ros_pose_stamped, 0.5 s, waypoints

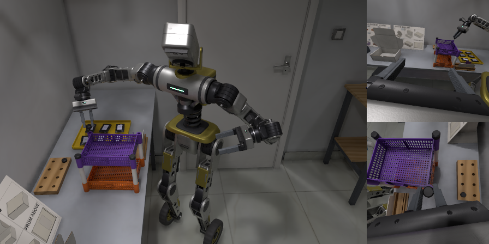R 378 -346 252, 37 44 -82, 76 -65 0, 26. L 275 310 345, 56 -79 -27, -83 -54 -14, 110. Base. Camera 1125 687 1070, -70 -45 -56, -54 84 -1
right_pose: {position: {x: 0.3778, y: -0.3464, z: 0.2519}, orientation: {x: -0.866, y: -0.401, z: -0.271, w: 0.127}}
right_gripper: {position: 0.0264}
left_pose: {position: {x: 0.2747, y: 0.3099, z: 0.3446}, orientation: {x: 0.678, y: -0.418, z: 0.557, w: 0.237}}
left_gripper: {position: 0.1100}
base: {forward: 0.0000, left: 0.0000, turn_left: 0.000}

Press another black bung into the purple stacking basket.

right_pose: {position: {x: 0.3846, y: -0.3378, z: 0.2336}, orientation: {x: -0.865, y: -0.400, z: -0.274, w: 0.128}}
right_gripper: {position: 0.0000}
left_pose: {position: {x: 0.2744, y: 0.3100, z: 0.3447}, orientation: {x: 0.677, y: -0.418, z: 0.557, w: 0.238}}
